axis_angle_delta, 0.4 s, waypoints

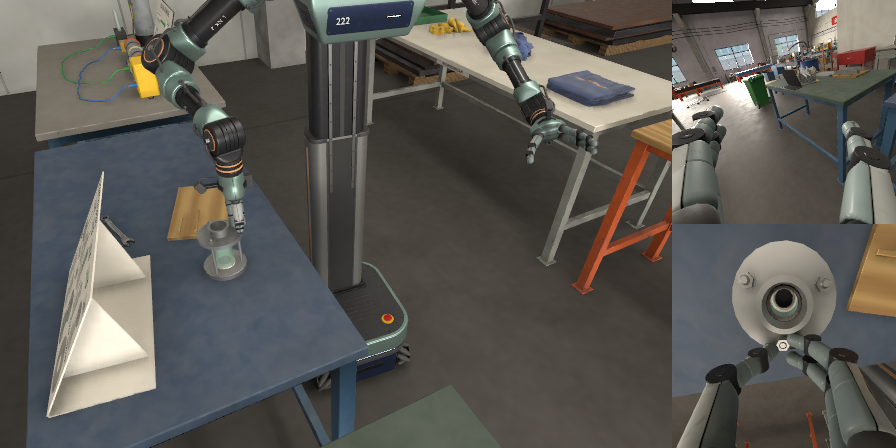R 311 -416 128, 0 0 -100, -100 5 0, 8, tips 0 -15 146, 12 11 147, -12 10 146. L 467 380 248, 91 -40 -7, -41 -87 -28, 126, tips 0 75 145, 12 -74 147, -12 -74 147. Base. Camera 1243 -519 808, -75 29 -60, 36 93 0

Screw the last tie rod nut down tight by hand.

right position: 0.5 -0.2 0.0; rotation: 0.00 0.00 -1.00 53.0; gripper: 0.0; thumb: 0.0 1.0 -0.3; index: 0.0 -0.6 -0.2; middle: 0.0 0.0 0.0
left position: 0.0 0.0 0.0
base: 0.0 0.0 0.0
